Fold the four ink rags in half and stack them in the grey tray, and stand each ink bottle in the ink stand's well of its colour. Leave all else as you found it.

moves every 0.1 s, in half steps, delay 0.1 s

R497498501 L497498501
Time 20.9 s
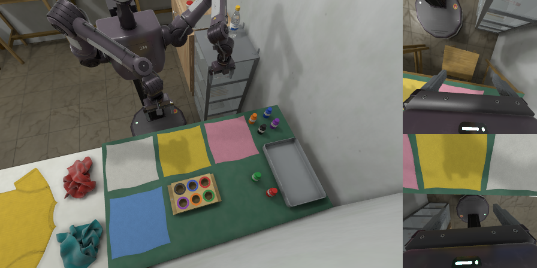C563 R458711383500600500407500463110e389609416 L536709442500600500593500537110e526628516

hold
L497498501499500502500
L499500502496500503500
L499500502495500504500
L500500500494500508500
L501502498490500511500
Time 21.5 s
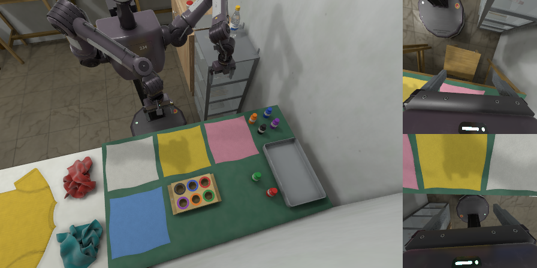C563 R458711383500600500407500463110e389609416 L536710442496600496593505537110e527630518

L499504497489502512500
L497506496486504513500e516536517
L497508494485504515500
L495510488484506517500e519546515
L492510485482508518500e522554514
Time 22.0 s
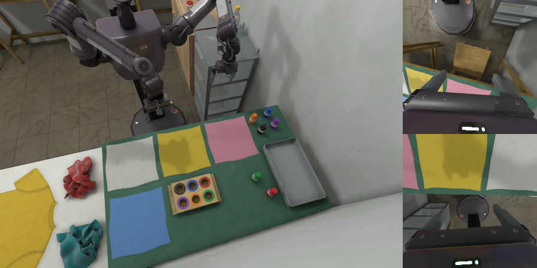C563 R458711383500600500407500463110e389609416 L536712439481597484592523532110e531640524

L488512480481510519500e523556512
L483512476481512519500e525558504
L478514468478516520500e526562498
L472514463475518521500e526568493
L468512458476520519500e527568483
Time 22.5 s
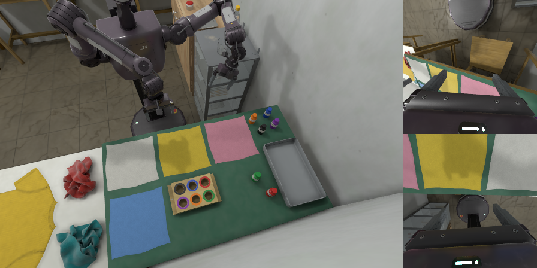C563 R458711383500600500407500463110e389609416 L532716431460586469588546513110e537657526

L462510453476524517500e527562471
L457508448476528517500e529562461
L450504444476530517500e531558451
L445504442477532513500
L442502442479532509500
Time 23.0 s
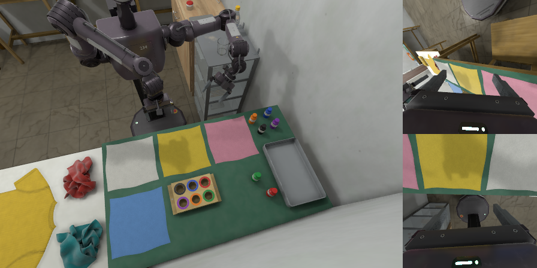C563 R459710383500600500407500463110e389609416 L520718416438571466578558477110e545673514

L436502446483532507500e522532428
L435498448486534501500e520512420
R496500503 L437496451486534497500e513500419
L438498454489536494500e509490410
L444500461492534489500e504480412
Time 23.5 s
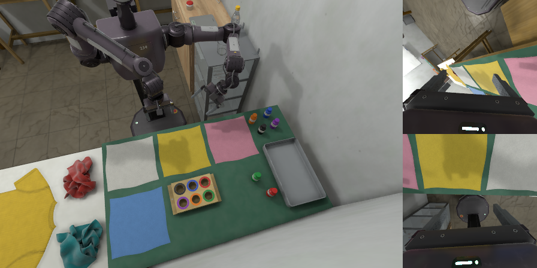C563 R458711383500600500407500463110e389610416 L503719402427566479564554446110e549676493

L454500467495532484500e499464416
L460500472497530480500e493452419
L473498474496528478500e488446428
L484498478495526475500e481444433
L497496480497522471500e474438439
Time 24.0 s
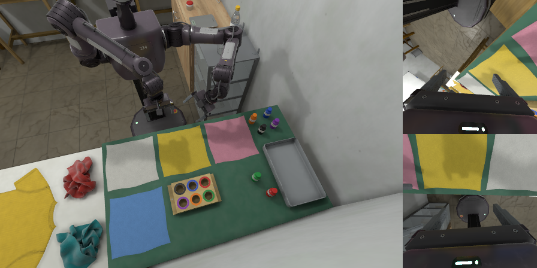C563 R458711383500600500407500463110e389609416 L495719394438578496555540427110e546663472

L507492483498520470500e469430447
L517488484498516470500e466430457
L525484486499514468500e464432465
L534478486499512468500e459432470
L538474488498510470500e459436479
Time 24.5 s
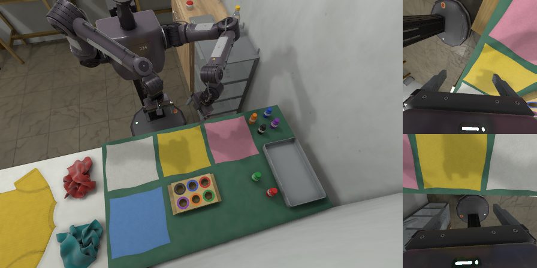C563 R458711383500600500407500463110e389609416 L501716389463593503552523418110e537644462

L541470490497508471500e460442486
L542468493497504471500e461446488
L541466495498502474500e462452491
L538466497499502477500e465458493
L533468497498502478500e469466495
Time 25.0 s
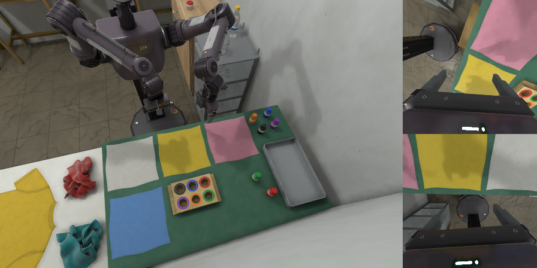C563 R458711383500600500407500463110e389609416 L513707387488599502552508415110e527629461

L528470499498500483500e472472497
L522474500499500486500e477478497
L518480500499500488500e482484495
L511486501499500493500e487490495
hold
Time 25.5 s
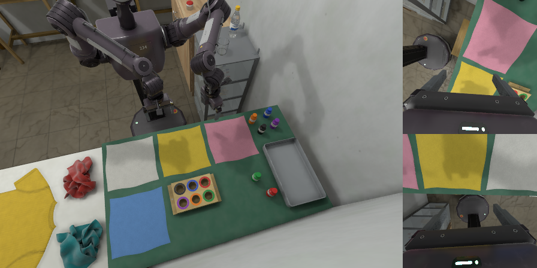C563 R458711383500600500407500463110e389609416 L519701386500600500553500415110e522624462

hold
hold
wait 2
L494498503
hold
hold
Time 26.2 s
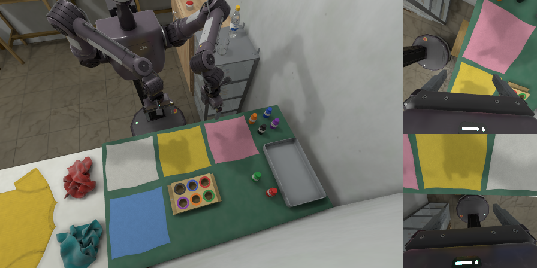C563 R458711383500600500407500463110e389609416 L519701386500600500553500415110e522623462

hold
R497502496500508500500 L496504498
R498508490500516500494 L495510493500502500494
R499514484500524500500 L493518487500506500500
R500518479500530500490 L490522484500506500490
R499520477500534500500 L490524484500506500500
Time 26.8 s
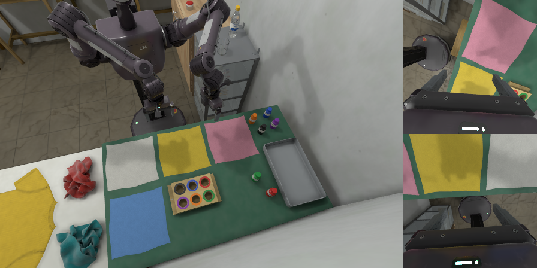C563 R459713380500600500403500477110e391612412 L518704384500600500550500414109e522625459

R499518477498534499487 L490524484500506500495
R498518478498534499500 L490524484498506499500
R500518479500534500496 L490524484498506499496
R500518478501534498500 L490526485500506500500
R500518478498534499496e506526467 L490526484500506500496
